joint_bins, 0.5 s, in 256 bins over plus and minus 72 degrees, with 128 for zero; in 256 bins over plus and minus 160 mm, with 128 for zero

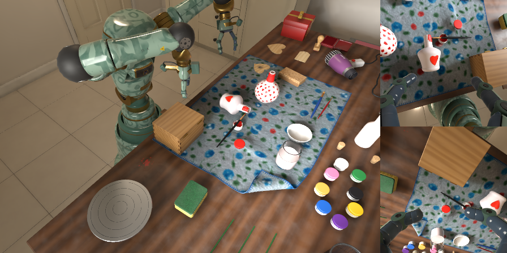R joints 142 37 -108 99 124 -90 -63, 401 -101 1001, 4 6 -100, -52 86 3, 38, tips 0 -25 85, 0 24 85. L joints 150 60 -108 120 -68 76 -43, 384 151 1013, 39 -26 -88, -25 -95 16, 57, tips 0 35 97, 0 -33 97. Torso joints 228. Camera 751 -527 1463, -41 52 -75, 79 62 0

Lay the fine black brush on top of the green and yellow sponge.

104 109 134 108 117 142 74 92 128 130 128 128 125 129 109 162 120 158 85 73 111 157 128 125 128 128 128 128 128
